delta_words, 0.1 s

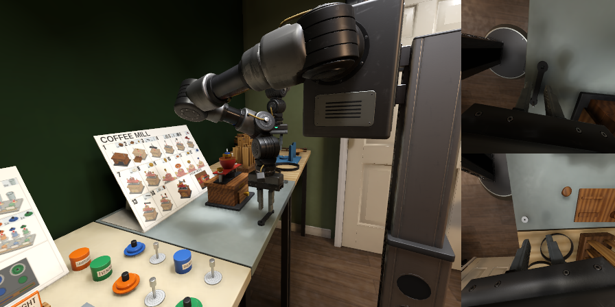R 228 192 1071, 0 100 0, -97 0 25, 32. L 108 328 679, -1 100 0, -85 0 53, 25. Base. Camera 1227, -1 19 98, 100 4 0

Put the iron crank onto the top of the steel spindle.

R right 8 down 3 away 6 tipaway 0 L left 1 near 1 tipaway 0 B500500500
